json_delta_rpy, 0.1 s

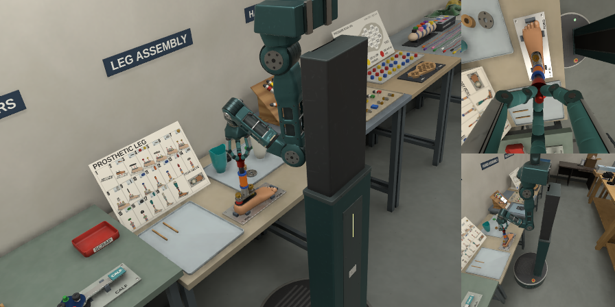R 317 13 265, 0 2 -100, -74 67 1, 7, tips 0 -10 152, 11 7 152, -11 6 152. Base. Camera -763 989 1119, 66 -57 -50, -70 -70 -14

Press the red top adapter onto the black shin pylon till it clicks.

{"arm": {"position": {"x": 0.9, "y": -0.9, "z": -3.4}, "grip": 0.08, "middle": {"middle_x": 0.0, "middle_y": 0.0, "middle_z": 1.0}}}
